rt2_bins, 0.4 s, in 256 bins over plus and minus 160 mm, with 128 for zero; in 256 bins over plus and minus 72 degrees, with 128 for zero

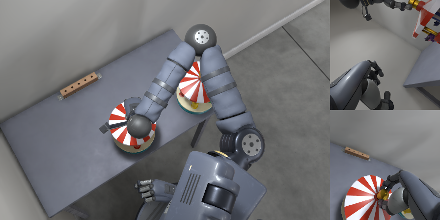R 424 -130 1022, 0 1 -100, 75 -66 0, 21, tips 14 28 124, 24 64 125, 6 64 125, -10 43 56, -22 42 51. L 240 44 930, 51 61 -60, -63 -21 -75, 25, tips 16 -19 107, 17 -75 107, 6 -43 74, -10 -40 66, -21 -39 59. Base. Camera 104 154 2216, 19 -30 -94, -77 -63 4

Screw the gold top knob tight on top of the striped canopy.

0 129 128 128 128 128 84 238 128 128 128 128 128 128 128 128 128 128 128 128 128 128 128 128 128 128 128 128 128 189 128 128 128 128 128 128 128 128 128 128 128 128 128 128 128 128 128 128
